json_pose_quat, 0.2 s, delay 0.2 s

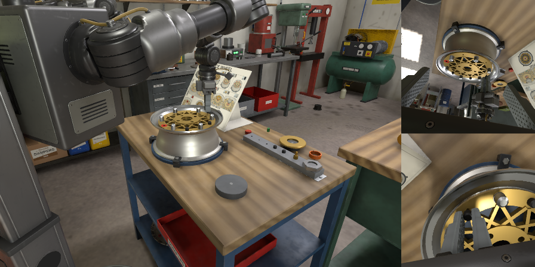R 548 -215 148, 0 0 -100, -81 -58 0, 12. L 535 110 306, -21 -60 -77, 94 -33 0, 110. Base. Camera -295 -621 477, 80 42 -43, 46 -89 -1
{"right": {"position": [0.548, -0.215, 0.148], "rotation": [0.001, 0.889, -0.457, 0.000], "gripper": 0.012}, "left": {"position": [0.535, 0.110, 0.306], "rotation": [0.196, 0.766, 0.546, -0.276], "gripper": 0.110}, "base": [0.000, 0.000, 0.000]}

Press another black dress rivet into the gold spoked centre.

{"right": {"position": [0.547, -0.215, 0.128], "gripper": 0.000}}
